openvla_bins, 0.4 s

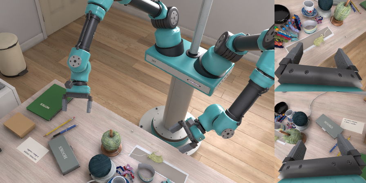R -263 77 1084, -7 99 -11, -100 -7 -1, 94. L 172 205 1064, -81 55 21, -30 -70 65, 94. Camera 1012, 6 -69 -72

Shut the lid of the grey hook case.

done
